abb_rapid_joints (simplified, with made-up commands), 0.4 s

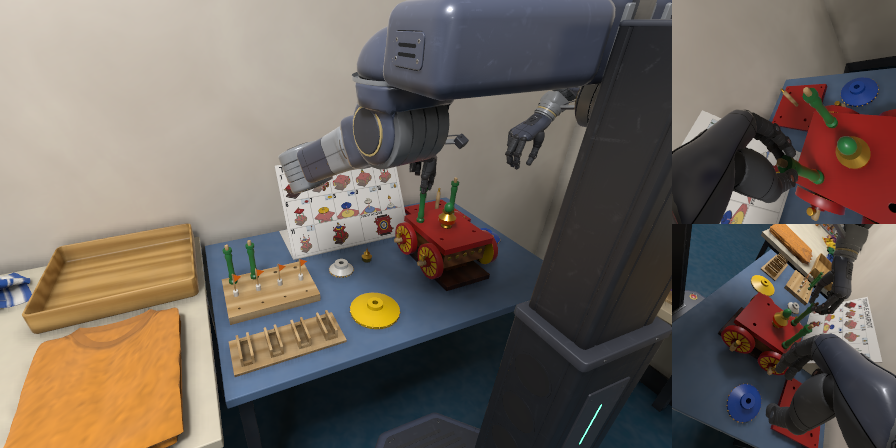R joints 75 86 -95 66 125 -91 -101, 423 -420 242, 0 0 -100, 0 100 0, 39, tips 15 20 124, 24 74 126, 7 73 125, -10 41 66, -22 39 59. L joints 9 63 -82 90 42 -66 36, 462 -114 198, 0 -1 -100, -72 70 -1, 14, tips 15 -33 124, 24 -60 125, 6 -65 125, -10 -43 56, -22 -42 51. Torso joints 658. Base. Camera -343 458 625, 82 -30 -49, -35 -94 -2
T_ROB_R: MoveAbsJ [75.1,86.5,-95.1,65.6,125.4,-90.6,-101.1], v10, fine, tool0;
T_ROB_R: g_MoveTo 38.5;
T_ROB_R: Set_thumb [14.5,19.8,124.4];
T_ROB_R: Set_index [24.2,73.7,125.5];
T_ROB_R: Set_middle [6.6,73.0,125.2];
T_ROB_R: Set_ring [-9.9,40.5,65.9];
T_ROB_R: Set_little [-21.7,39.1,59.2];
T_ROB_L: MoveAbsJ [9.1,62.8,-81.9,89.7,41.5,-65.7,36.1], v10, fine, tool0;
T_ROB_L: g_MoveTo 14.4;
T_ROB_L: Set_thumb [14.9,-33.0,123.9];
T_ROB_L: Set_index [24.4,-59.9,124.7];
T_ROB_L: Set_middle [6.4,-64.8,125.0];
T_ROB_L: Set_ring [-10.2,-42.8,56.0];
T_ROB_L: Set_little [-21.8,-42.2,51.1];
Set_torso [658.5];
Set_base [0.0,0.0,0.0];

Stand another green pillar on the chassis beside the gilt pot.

T_ROB_R: MoveAbsJ [75.0,86.5,-95.1,65.5,125.4,-90.6,-101.2], v10, fine, tool0;
T_ROB_R: g_MoveTo 38.9;
T_ROB_R: Set_thumb [14.7,19.5,124.4];
T_ROB_R: Set_index [24.2,73.9,125.5];
T_ROB_R: Set_middle [6.6,73.6,125.6];
T_ROB_R: Set_ring [-9.9,40.5,66.0];
T_ROB_R: Set_little [-21.5,39.1,59.2];
T_ROB_L: MoveAbsJ [9.0,62.7,-81.9,89.6,41.6,-65.6,36.0], v10, fine, tool0;
T_ROB_L: g_MoveTo 17.4;
T_ROB_L: Set_thumb [14.8,-30.6,124.0];
T_ROB_L: Set_index [24.4,-62.5,124.5];
T_ROB_L: Set_middle [6.5,-66.9,125.0];
T_ROB_L: Set_ring [-10.3,-43.1,55.9];
T_ROB_L: Set_little [-21.2,-41.3,51.8];
